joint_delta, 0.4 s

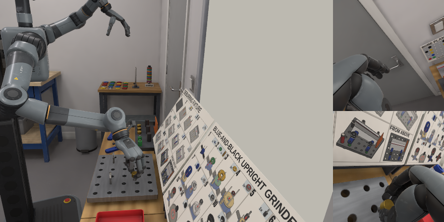R joints -19 54 1 94 13 -64 81, 397 -646 898, 0 -5 -100, 35 -94 4, 15, tips 17 32 123, 25 63 124, 6 64 125, -14 43 57. L joints 101 57 -54 96 -100 99 -121, 512 33 1384, 0 0 -100, -100 0 0, 96, tips 17 13 122, 29 -106 123, 6 -107 125, -18 -107 121. Torso joints 778. Base. Camera 159 -1385 1412, 41 85 -32, 91 -42 4

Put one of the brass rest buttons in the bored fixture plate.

R508498494493497501500485t501514495i499493498m500491497r500500500 B500500500
